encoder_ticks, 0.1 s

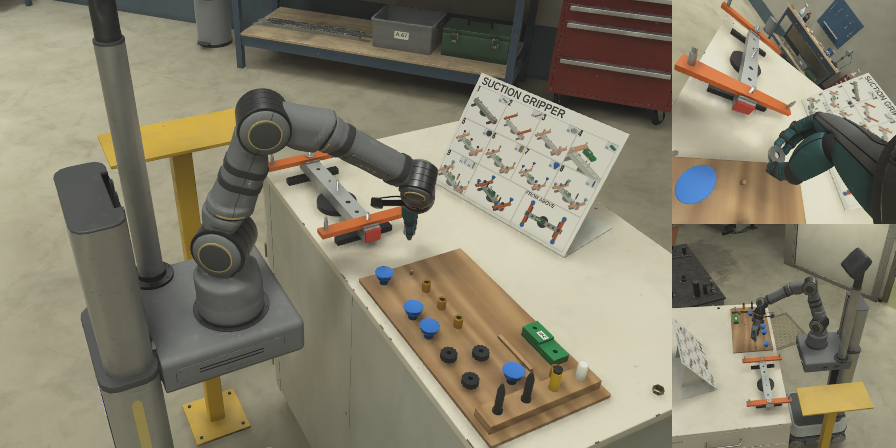R joints 37 12 21 113 41 51 -97, 453 -15 1013, 0 -1 -100, 57 82 -1, 19, tips 13 24 104, 20 56 105, 6 55 105. Torso joints 576. Base. Camera -215 -1050 1885, 35 74 -57, 90 -43 1
2470,2182,2290,3334,2510,2627,946,19,13,24,104,20,56,105,6,55,105,576,0,0,2048

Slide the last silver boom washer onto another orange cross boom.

2432,2196,2327,3320,2492,2667,910,5,13,37,101,19,52,104,5,49,103,576,0,0,2048
